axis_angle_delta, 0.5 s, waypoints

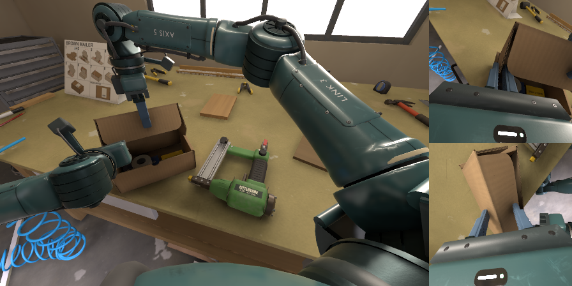R 537 -35 183, -4 1 -100, -100 4 4, 52. L 512 78 129, 90 2 -43, 4 -100 4, 10. Base. Head -26 40. Camera 106 -37 419, 69 -33 -64, -43 -90 0

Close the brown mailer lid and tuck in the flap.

right position: -0.1 0.1 -0.2; rotation: 0.43 0.87 -0.23 0.5; gripper: 5.0
left position: -1.1 -0.2 -0.5; rotation: 0.50 0.64 0.58 1.2; gripper: 1.5
base: 0.0 0.0 0.0
head: 0.1 0.0
